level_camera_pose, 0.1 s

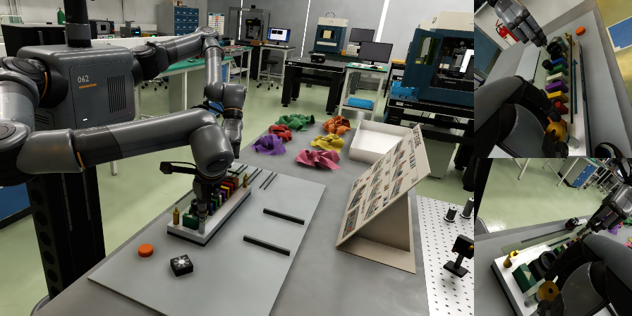R -50 434 677, 0 100 0, -5 0 100, 24, tips 17 26 123, 25 67 125, 6 65 125, -13 40 66. L -7 436 964, -1 100 1, -5 -1 100, 26, tips 17 -26 123, 26 -69 124, 6 -68 124, -13 -40 67. Base. Camera 545, 3 40 92, 100 -7 0
R487609419500600500495500600024t500500500i500500500m500500500r500500500 L498609491499600501495499600026t500500500i500500500m500500500r500500500 B500500500

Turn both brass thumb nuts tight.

R487609419500600500480500598017t500503501i500499500m500494500 L498609491500600501482499598020t500498500i500503500m500504500
